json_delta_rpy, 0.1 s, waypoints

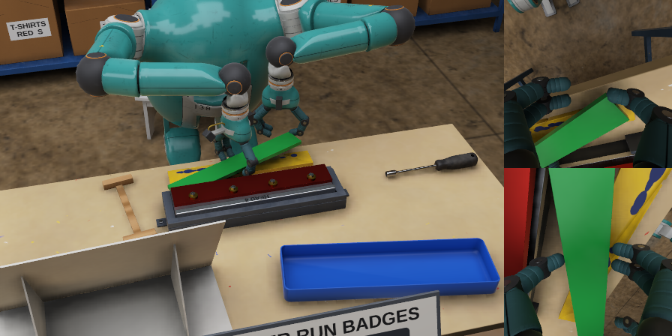R 497 -24 34, 2 0 -100, -92 -40 -1, 57, tips 0 -37 137, 12 37 137, -12 37 137. L 399 109 31, 0 1 -100, 38 93 1, 41, tips 0 31 130, 12 -28 131, -12 -28 131. Base. Camera 1699 -270 1021, -76 18 -63, 23 97 -1

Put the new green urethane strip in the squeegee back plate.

{"right": {"position": {"x": 0.0, "y": 0.0, "z": 10.0}, "rotation": {"roll": 0.2, "pitch": 0.4, "yaw": 0.0}, "thumb": {"thumb_x": 0.0, "thumb_y": -0.8, "thumb_z": -0.2}, "index": {"index_x": 0.0, "index_y": 0.5, "index_z": 0.8}, "middle": {"middle_x": 0.0, "middle_y": -0.1, "middle_z": 1.1}}, "left": {"position": {"x": 0.9, "y": -3.4, "z": 0.5}, "rotation": {"roll": -0.3, "pitch": -0.1, "yaw": -0.3}, "grip": 0.21, "thumb": {"thumb_x": 0.0, "thumb_y": -6.9, "thumb_z": -2.0}, "index": {"index_x": 0.0, "index_y": -0.3, "index_z": 0.1}, "middle": {"middle_x": 0.0, "middle_y": -0.3, "middle_z": 0.1}}}
